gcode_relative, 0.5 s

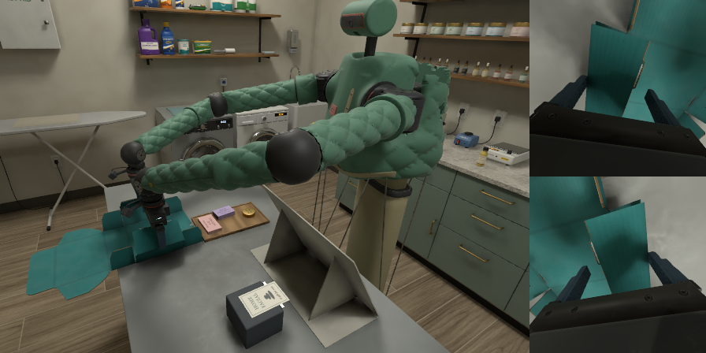R 946 -70 83, -1 4 -100, 26 -97 -4, 102. L 880 166 85, 1 -4 -100, 26 -96 4, 101. Base. Camera 782 1048 715, -26 -86 -44, -96 28 3

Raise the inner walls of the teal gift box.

T1 G91 G1 X-4.3 Y18.2 Z8.5 A0.0 B0.0 C0.0 S100.5
T2 G91 G1 X5.4 Y-18.0 Z7.7 A0.0 B0.0 C0.0 S99.7
